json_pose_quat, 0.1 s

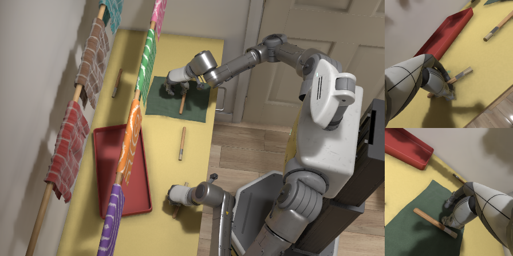R 603 -247 813, 0 0 -100, 99 15 0, 24, tips 15 30 135, 25 71 136, 6 71 135, -11 71 131. L 462 192 764, 0 0 -100, -100 6 0, 1, tips 18 -39 122, 19 -65 123, 6 -47 78, -11 -44 70. Base. Camera 265 745 2441, 13 -46 -88, -96 -27 0
{"right": {"position": [0.603, -0.247, 0.813], "rotation": [0.000, 0.653, 0.758, -0.001], "gripper": 0.024, "thumb": [0.015, 0.030, 0.135], "index": [0.025, 0.071, 0.136], "middle": [0.006, 0.071, 0.135], "ring": [-0.011, 0.071, 0.131]}, "left": {"position": [0.462, 0.192, 0.764], "rotation": [0.001, -0.685, 0.729, -0.002], "gripper": 0.001, "thumb": [0.018, -0.039, 0.122], "index": [0.019, -0.065, 0.123], "middle": [0.006, -0.047, 0.078], "ring": [-0.011, -0.044, 0.070]}, "base": [0.000, 0.000, 0.000]}

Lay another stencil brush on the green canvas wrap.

{"right": {"position": [0.614, -0.248, 0.817], "rotation": [0.000, 0.652, 0.758, 0.000], "index": [0.024, 0.071, 0.136], "middle": [0.006, 0.070, 0.135]}, "left": {"gripper": 0.000, "thumb": [0.018, -0.045, 0.120], "index": [0.020, -0.059, 0.122], "middle": [0.006, -0.047, 0.075], "ring": [-0.011, -0.044, 0.067]}}
